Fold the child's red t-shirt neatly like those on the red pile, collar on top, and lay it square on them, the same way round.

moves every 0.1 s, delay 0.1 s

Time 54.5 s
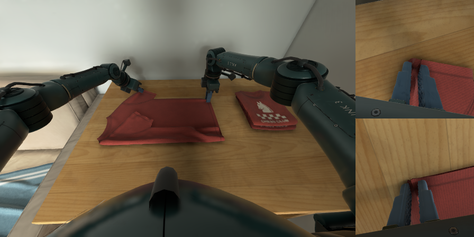C547 R537609384500600500504500400008e566542317 L448608404530578554588500452007e413551303 E496547

R501503498500500500497 L502503499500500500497
R500503498 L502503498
R500503499 L502503499
R500503498 L502503499
hold
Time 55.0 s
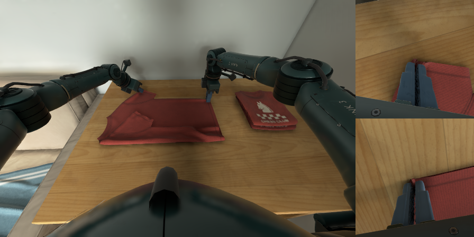C547 R537609384500600500504500400005e568541316 L449608404530578555588500452003e412550302 E496547

R500503498500500500490 L501503499499501501490
hold
L501503499499500500500
R501503500499500500500
hold
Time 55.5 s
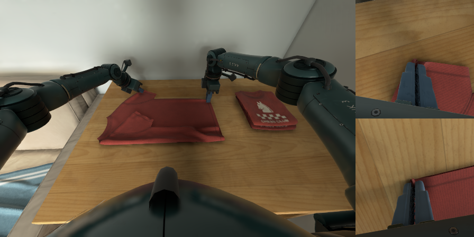C547 R537609383500600501504501400004e568541316 L449608403530578555588500452003e412550303 E496547

hold
R500501498 L501498497499504500500
R500498497 L501492494499508500500
R501495496 L501488492500510500500
R501494496 L500486492500510500500
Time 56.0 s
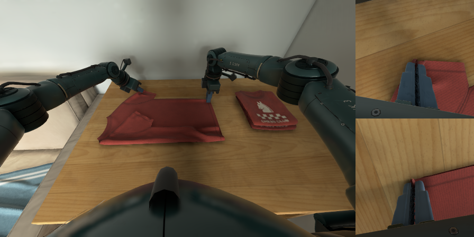C547 R537608382500600500504500400004e570540316 L449605401534579551583500444003e410550301 E496547

R500494497e505492500 L500487491500509500500
R500494497 L500487491500509500500
R500494496 L500488491500509500500
R500494496 L501488490500510500500
R500495496 L500488490500510500500
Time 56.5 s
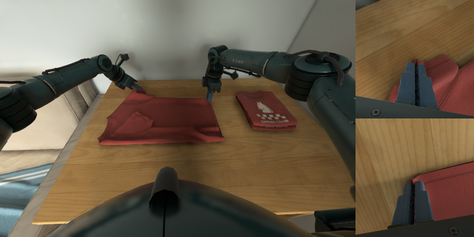C547 R537605380500600500504500400004e573537315 L449598396542579545572500431003e406548299 E496547

R500495496 L500488489500509500500
R500495495 L500488489500509500500
R500495495 L500488488500510500500
R500496496501500500500 L501488487500512500500
R500496496502500501500 L500488487499513500500
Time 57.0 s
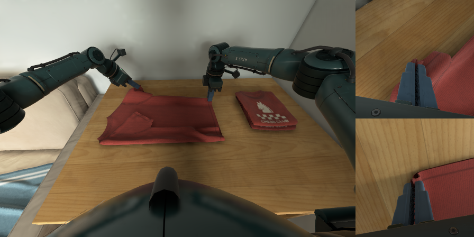C547 R537603378500600501504501400004e576535314 L449592390550579536558501418003e402546298 E496547

R500496495503500501500 L501487486499514500500
R500495494503500500500 L501486485500515501500e498492500
R500495495503500500500 L500487484500515501500e497490499
R499495495503500500500 L500487483499514501500e498492500
R500497495503500500500 L500487483499514501500
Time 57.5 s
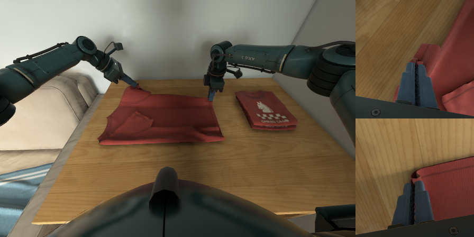C547 R537600375500600507504507400004e582532312 L450584382556580521534501406003e401542297 E496547

R500496494503500500500 L500487483500515500500
R500497494503500500500 L500490482500515500500
R500498495503500500500 L500492482499514501500
R500499495503500500500 L501494482499514501500
R501499495503500500500 L501496482500515501500
